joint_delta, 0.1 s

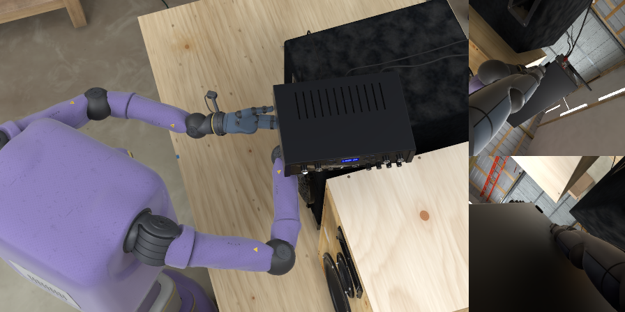R joints 46 61 -52 98 -49 -78 -84, 527 -531 1551, 30 -29 91, 62 -67 -41, 25, tips 46 90 63, 26 130 85, 7 130 85. L joints 76 -19 -87 63 -73 -23 -35, 462 -318 1567, 20 -52 83, -32 77 55, 25, tips 51 -88 63, 26 -129 85, 7 -129 85. Torso joints 698. Camera -371 -827 3275, 36 26 -90, 49 -87 -6

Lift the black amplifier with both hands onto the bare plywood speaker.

R503500499495477502506486t499500501i500488511m500489511 L498500502503487490509485t501500500i500511510m500501501
